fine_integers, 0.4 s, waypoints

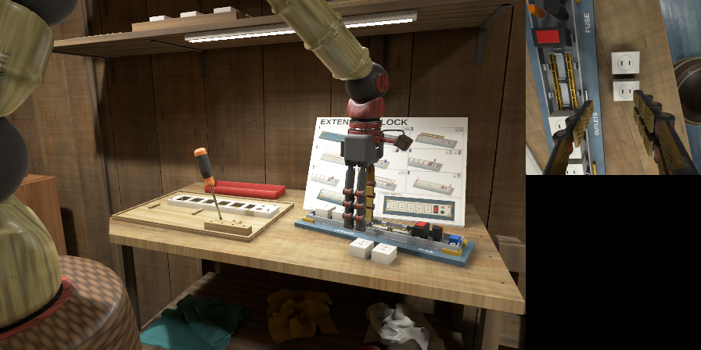R 643 -214 876, 1 0 -100, -100 -4 -1, 60. Base. Camera -48 -530 1130, 74 64 -21, 65 -76 -2
64307,-21418,87604,-22559,21747,-82,5974,0,0,0

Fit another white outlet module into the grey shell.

61977,-22644,85779,-22440,21842,27,5975,4,-4,-1
